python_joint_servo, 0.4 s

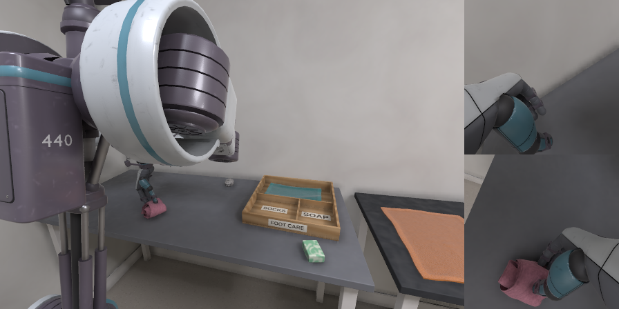R joints 76 -9 -93 74 65 -85 12, 479 296 51, -18 -59 -79, 23 76 -61, 33, tips 22 41 155, 30 97 156, 6 92 156. L joints 80 75 -90 99 45 -32 50, 702 498 139, 14 0 -99, -99 0 -14, 38, tips 22 -29 153, 30 -87 155, 6 -87 154. Torso joints 548. Base. Camera -280 -379 558, 91 31 -29, 31 -95 -4
right.servo_j([1.321, -0.153, -1.622, 1.298, 1.134, -1.485, 0.209])
right.gripper.move(0.033)
right.move_thumb(0.022, 0.041, 0.155)
right.move_index(0.030, 0.097, 0.156)
right.move_middle(0.006, 0.092, 0.156)
left.servo_j([1.390, 1.307, -1.579, 1.725, 0.791, -0.565, 0.868])
left.gripper.move(0.038)
left.move_thumb(0.022, -0.029, 0.153)
left.move_index(0.030, -0.087, 0.155)
left.move_middle(0.006, -0.087, 0.154)
torso.move(0.548)
base.move(0.000, 0.000, 0.000)

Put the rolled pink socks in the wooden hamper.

right.servo_j([1.326, -0.168, -1.607, 1.284, 1.127, -1.471, 0.205])
right.gripper.move(0.110)
right.move_thumb(0.021, -0.007, 0.153)
right.move_index(0.030, 0.125, 0.154)
right.move_middle(0.005, 0.122, 0.155)
left.servo_j([1.389, 1.306, -1.580, 1.724, 0.791, -0.564, 0.868])
left.move_middle(0.006, -0.087, 0.155)
